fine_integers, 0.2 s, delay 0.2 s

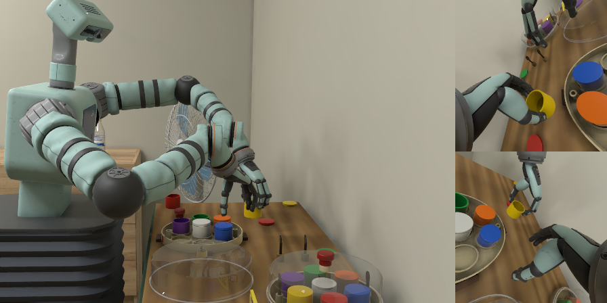R 482 -186 971, -1 1 -100, 84 54 0, 66, tips 13 0 105, 18 79 106, 3 79 105. L 542 -42 944, 0 0 -100, -63 78 0, 41, tips 12 -12 104, 18 -66 105, 3 -65 105. Base. Camera 348 -1365 1330, 9 98 -18, 100 -9 2
48222,-18622,97149,-15060,-27407,-92,6628,1269,-32,10463,1800,7855,10557,325,7857,10549,54222,-4156,94387,-10490,29559,7,4092,1246,-1201,10440,1759,-6624,10519,302,-6482,10503,0,0,0

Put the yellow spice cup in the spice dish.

50092,-20651,97673,-16125,-26917,-14,6636,1277,-19,10466,1796,7876,10554,329,7878,10550,45644,-7065,97925,-10483,29598,48,2604,1373,-2916,10147,1773,-5418,10333,325,-5910,10391,-2,1,1
